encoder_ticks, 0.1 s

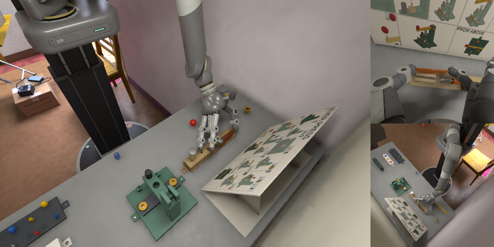R joints -42 65 2 105 61 -43 81, 593 334 60, 68 2 -73, 13 -99 9, 76, tips 0 -51 173, 30 125 157, 0 49 175, -30 124 157. Torso joints 912. Camera 860 -82 667, -51 39 -76, 61 79 0
1569,2792,2067,3240,2746,1556,2972,76,0,-51,173,30,125,157,0,49,175,-30,124,157,912

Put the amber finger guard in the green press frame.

1569,2793,2067,3240,2746,1556,2971,61,0,-46,176,30,120,161,0,39,178,-30,119,161,912
